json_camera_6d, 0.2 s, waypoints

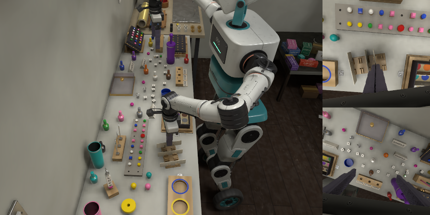R -31 -381 1525, 0 73 68, -17 -67 72, 128. L 37 161 1242, 0 73 68, -18 -67 72, 1. Base. Camera 1029, 0 -73 -69
{"right": {"position": [-0.031, -0.381, 1.525], "rotation": [-0.986, 0.117, -0.122, -0.169, -0.675, 0.718], "gripper": 0.128}, "left": {"position": [0.037, 0.161, 1.242], "rotation": [-0.984, 0.123, -0.128, -0.178, -0.672, 0.719], "gripper": 0.001}, "base": [0.000, 0.000, 0.000]}

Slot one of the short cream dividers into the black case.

{"right": {"position": [-0.031, -0.381, 1.525], "rotation": [-0.986, 0.116, -0.122, -0.169, -0.675, 0.718], "gripper": 0.128}, "left": {"position": [0.040, 0.124, 1.231], "rotation": [-0.990, 0.099, -0.103, -0.143, -0.676, 0.723], "gripper": 0.000}, "base": [0.000, 0.000, 0.000]}
